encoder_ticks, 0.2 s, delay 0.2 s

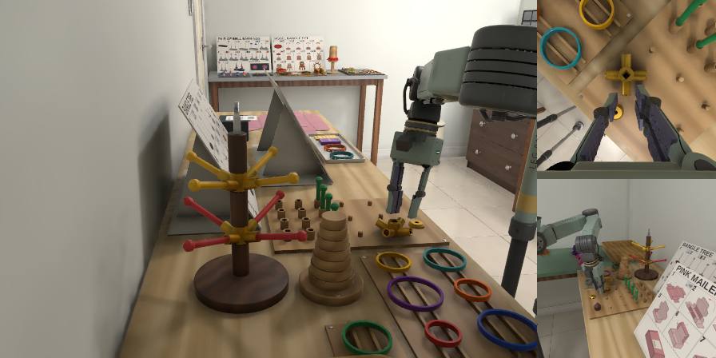R joints -3 103 90 143 90 94 -153, 398 -258 46, 27 6 -96, 23 -97 0, 28. Torso joints 614. Base. Camera 1105 224 399, -57 -75 -34, -80 60 0
2010,3219,3078,3679,3071,3113,307,28,614,0,0,2048

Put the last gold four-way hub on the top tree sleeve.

2005,3204,3125,3680,3120,3095,315,28,614,0,0,2048
